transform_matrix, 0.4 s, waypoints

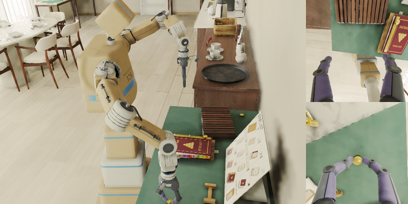R 298 -571 50, 1 0 -100, -83 56 -1, 19, tips 0 -16 145, 0 19 146. L 394 111 304, 0 0 -100, 0 -100 0, 126, tips 0 75 146, 0 -74 147. Base. Camera 318 -1424 1007, -6 87 -48, 100 4 -6
right matrix: -0.559 -0.829 0.007 0.298 -0.829 0.559 -0.002 -0.571 -0.002 -0.006 -1.000 0.050; gripper: 0.019; thumb: 0.000 -0.016 0.145; index: 0.000 0.019 0.146
left matrix: 1.000 0.000 -0.002 0.394 0.000 -1.000 0.002 0.111 -0.002 -0.002 -1.000 0.304; gripper: 0.126; thumb: 0.000 0.075 0.146; index: 0.000 -0.074 0.147
base: 0.000 0.000 0.000

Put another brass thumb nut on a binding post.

right matrix: 0.033 -0.999 0.002 0.303 -0.999 -0.033 -0.002 -0.478 0.002 -0.002 -1.000 0.067; gripper: 0.004; thumb: 0.000 -0.007 0.142; index: 0.000 0.003 0.140
left matrix: 1.000 0.000 -0.003 0.394 0.000 -1.000 0.001 0.111 -0.003 -0.001 -1.000 0.304
